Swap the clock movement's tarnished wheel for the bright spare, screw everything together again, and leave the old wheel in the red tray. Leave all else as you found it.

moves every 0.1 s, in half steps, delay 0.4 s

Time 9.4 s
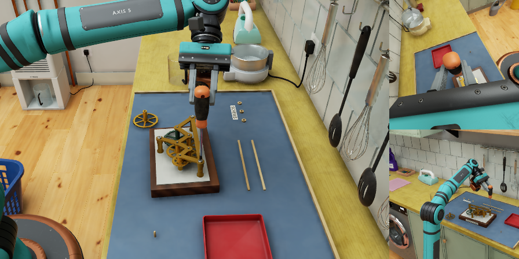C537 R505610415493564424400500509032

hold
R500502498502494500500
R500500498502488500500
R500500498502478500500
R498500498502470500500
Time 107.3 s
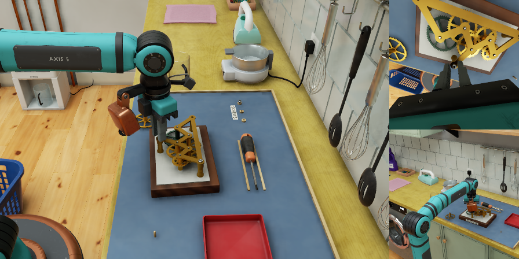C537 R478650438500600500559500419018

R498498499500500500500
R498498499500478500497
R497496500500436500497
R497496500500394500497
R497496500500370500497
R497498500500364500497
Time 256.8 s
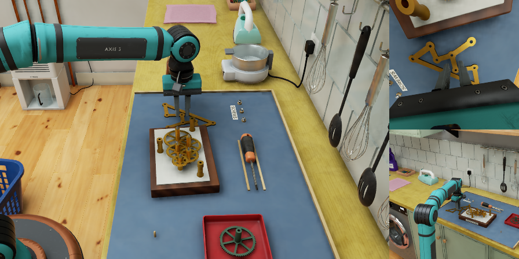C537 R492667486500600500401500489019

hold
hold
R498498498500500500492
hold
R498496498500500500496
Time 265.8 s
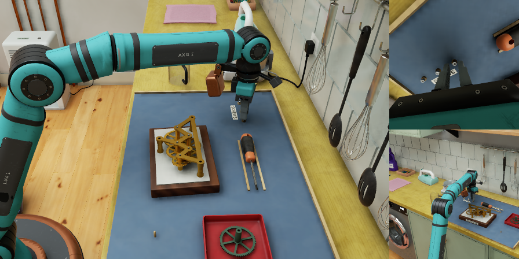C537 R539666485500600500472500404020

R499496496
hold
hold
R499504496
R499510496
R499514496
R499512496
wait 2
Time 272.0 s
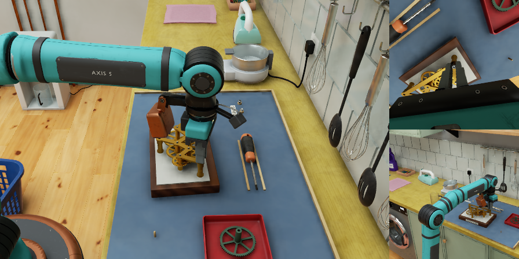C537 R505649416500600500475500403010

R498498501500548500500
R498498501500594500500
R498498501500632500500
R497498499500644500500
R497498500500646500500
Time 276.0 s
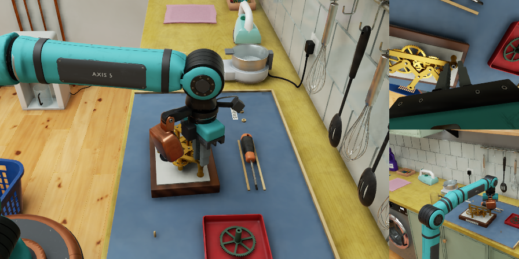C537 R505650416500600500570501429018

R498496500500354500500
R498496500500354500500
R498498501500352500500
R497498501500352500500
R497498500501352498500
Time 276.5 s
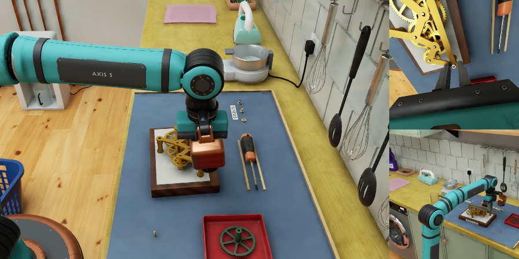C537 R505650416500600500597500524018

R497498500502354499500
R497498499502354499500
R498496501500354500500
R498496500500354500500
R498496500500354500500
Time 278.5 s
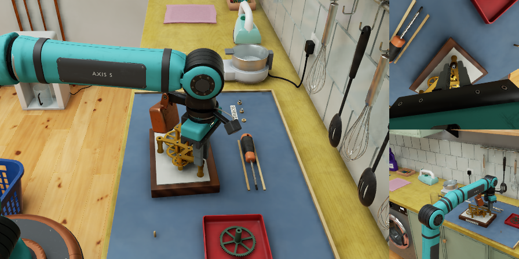C537 R505650416500600500460500408018

hold
hold
R498498501500500500491
hold
hold
hold
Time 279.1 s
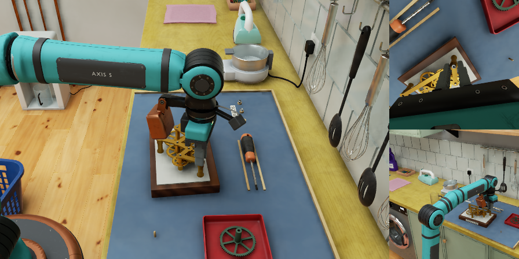C537 R505650416500600500475500403018

R498498501500526500500
R498498501500570500497
R498498501500612500500
R498498501500636500500
R498498501500644500500
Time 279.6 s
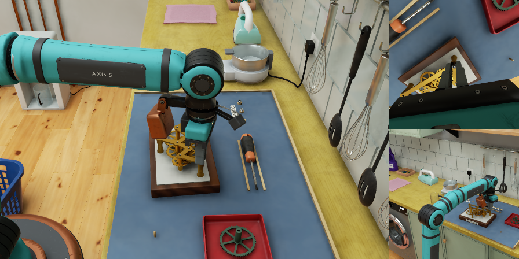C537 R505650416500600500473500404010

R499498499500648500500
R498498499500648500500
R498498499500648500500
R498498500500646500500
R500498500500646500500
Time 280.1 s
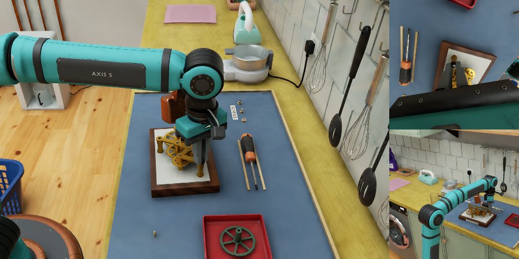C537 R505650416500600500408500461010

R500498500500646498500
R500498500499646498500
R500498500499646498500
R500498500498646499500
R500498500498648499500
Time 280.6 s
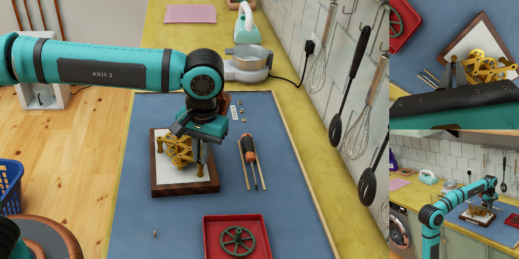C537 R505650416499600501420499560010

R500498500498648499500
R500498500500648500500
R500498500500646498500
R500498500499646498500
R499498498497646499500
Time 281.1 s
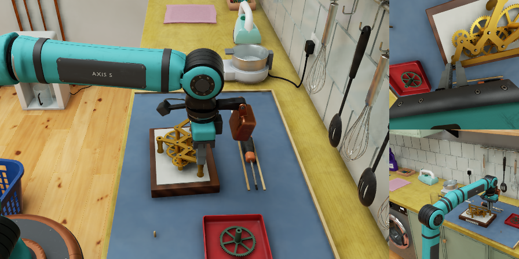C537 R505650416500600500512500599010

R499498499499646501500
R498498499499646502500
R498498499498646499500
R500498500498648500500
R500498500498648500500
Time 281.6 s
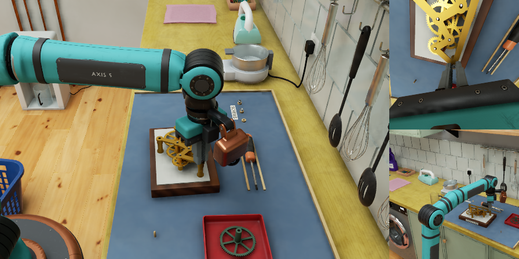C537 R505650416500600501587500549010

R500498500500648500500
R499498498500646500500
R499498498500646500500
R498498499500622500508
R498498499500578500500
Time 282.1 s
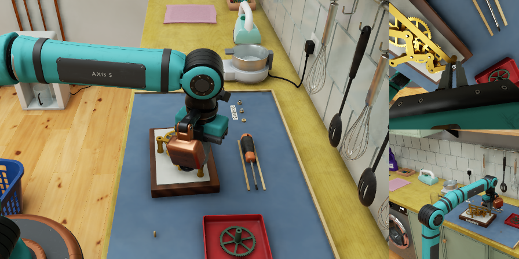C537 R505650416500600500586500449010

hold
hold
R498496502500476500500
R498496502500430500500
R498498502500386500500
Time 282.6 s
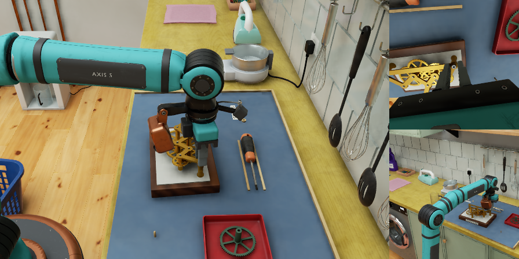C537 R505650416500600500518500402018

R498498499500362500500
R498498499500354500500
R498498499500354500500
R498498501500354500500
R498498501499354498500
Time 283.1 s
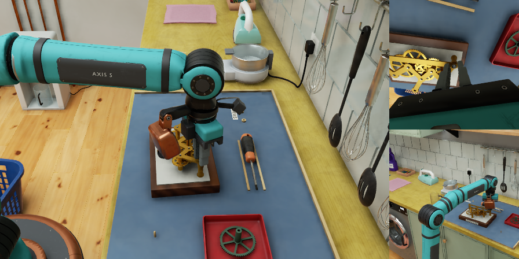C537 R505650416500600500562500422018

R498496501499354498500
R498496500500352498500
R498496500500352500500
R497498501500352500500
R497498501500354500500
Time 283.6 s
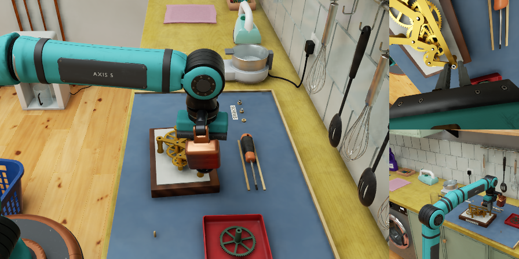C537 R505650416500600500599500514018

R497498500501354499500
R497498499502354499500
R498498501500354500500
R498498500500354500500
R498498500500354500500
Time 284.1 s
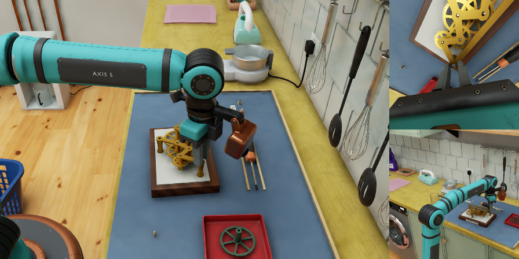C537 R505650416500600500537500593018

R498498500500354500500
R497498501500354500500
R497496500500352500500
R497496500501352502500
R497498499501354502500
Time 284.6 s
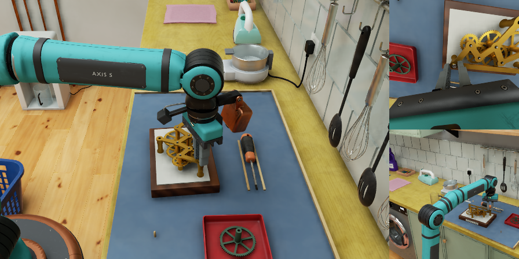C537 R505650416500600500447500585018

R498498501500354500500
R498498500500354500500
R498496502500354500500
R498498499500354500500
R499498502500354500500
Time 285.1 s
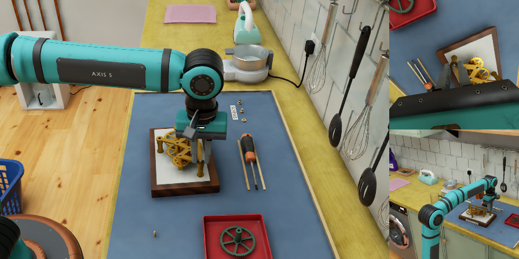C537 R505650416500600500401500486018

R499498501500378500500
R498498501500422500500
hold
hold
hold
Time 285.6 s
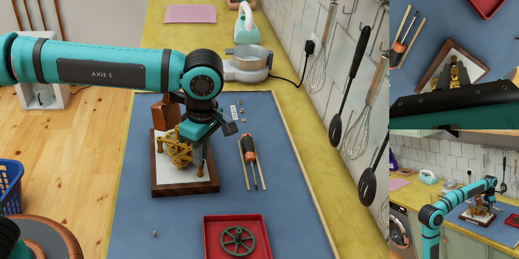C537 R505650416500600500460500408018

hold
R498496501500500500491
hold
hold
hold
R498498501500526500497
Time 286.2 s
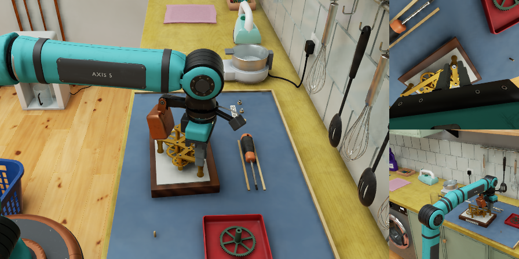C537 R505650416500600500474500403018

R498498501500570500500
R498498501500612500500
R498498501500636500500
R498498501500644500500
R497498500500646500500
R497498500500648500500
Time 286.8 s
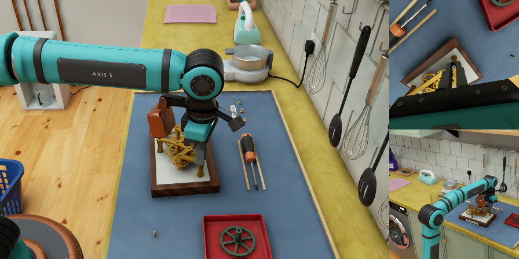C537 R505650416500600500463500407010

R497498501500648500500
R498498502500648500500
R498498500500646498500
R498498500500646498500
R500498500499646498500
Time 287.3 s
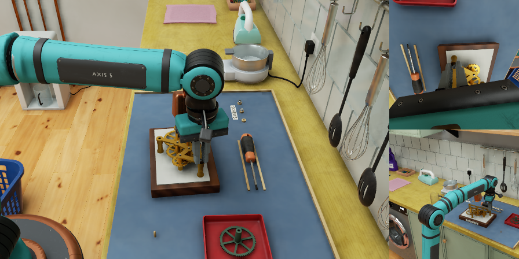C537 R505650416500600500400500491010

R500498500500646500500
R500498500500646500500
R500498500500646500500
R500498500498648499500
R500498500498648500500
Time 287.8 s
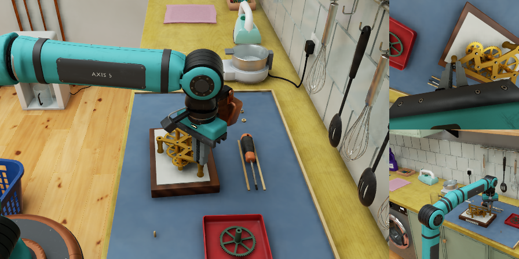C537 R505651416500600500434500575010

R500498500498648498500
R500498500497646499500
R500498500497646499500
R499498499500646500500
R498498499500646500500
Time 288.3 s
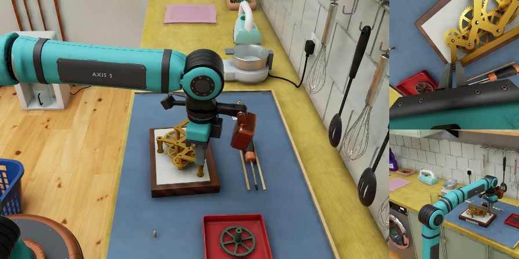C537 R505651416499600501542500591010

R498498499498646499500
R498498498498646500500
R498498498498646500500
R498498498500648500500
R497498499500648500500
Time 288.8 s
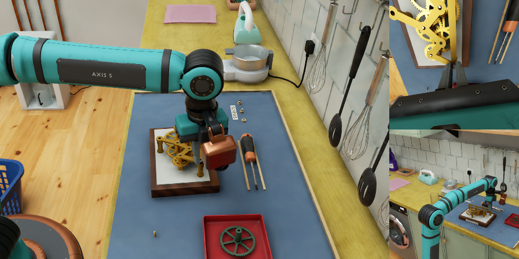C537 R505651416500600501600500510010

R499498498500648500500
R499498499500622500508
R498498499500576500500
hold
hold
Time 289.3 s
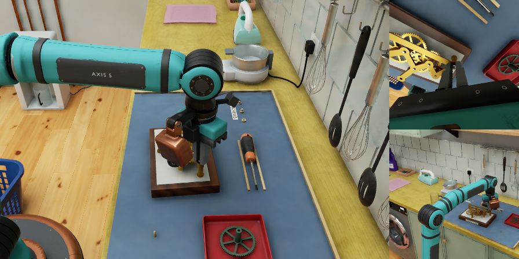C537 R505651416501600500558500419010

R498496502500476502500
R498496502500432500500
R498496502500388500500
R498498499500362500500
R498498499500354500500
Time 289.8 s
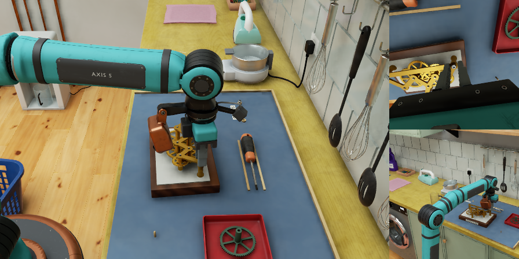C537 R505651416500600500518500402018

R497498500500354500500
R497498500500354500500
R496498502500354500500
R498498501500354500500
R498498500500354500500
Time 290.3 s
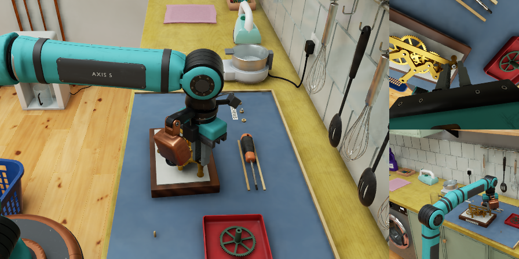C537 R505651416500600500583500445018

R498496500500352498500
R498496499501352498500
R497498501501352498500
R497498500500354500500
R498498501500354500500
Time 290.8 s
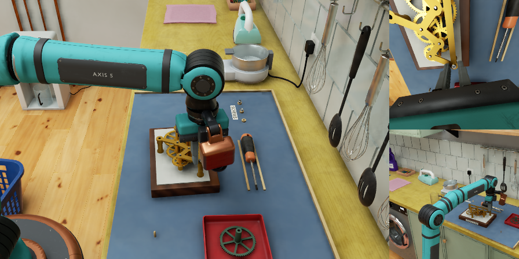C537 R505651416499600500590501544018

R498498501500354500500
R498498500500354500500
R498498500500354500500
R498496500500354500500
R498496499502354501500
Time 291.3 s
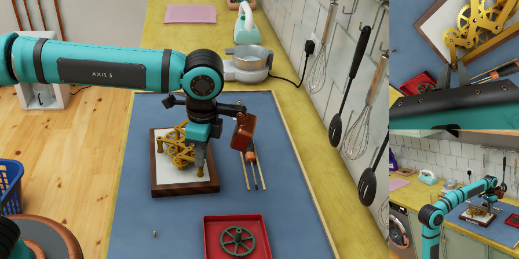C537 R505651416500600500507500600018

R497498500502354501500
R497498500501352502500
R498498501500352500500
R498496501500352500500
R498498500500354500500
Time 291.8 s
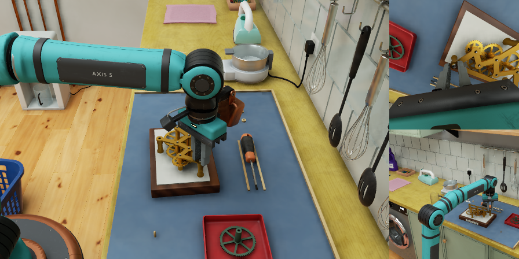C537 R505650416500600500417500556018

R498498500500354500500
R498498499500354500500
R497498501500354500500
R499498501500378500500
R498498501500422500500
